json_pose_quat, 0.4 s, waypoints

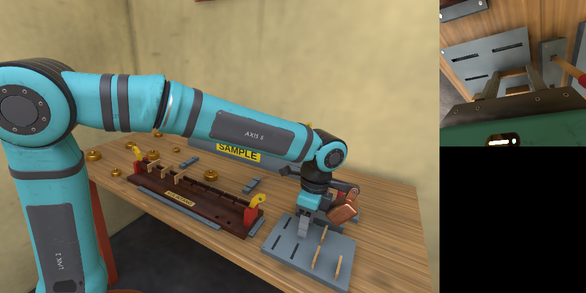R 605 -169 32, 0 0 -100, 91 41 0, 55. Base. Camera 147 -459 479, 48 78 -41, 85 -52 1
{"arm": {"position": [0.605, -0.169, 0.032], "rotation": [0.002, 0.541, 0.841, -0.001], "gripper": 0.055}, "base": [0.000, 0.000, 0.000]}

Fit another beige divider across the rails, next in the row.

{"arm": {"position": [0.605, -0.169, 0.045], "rotation": [0.000, 0.541, 0.841, -0.001], "gripper": 0.045}}
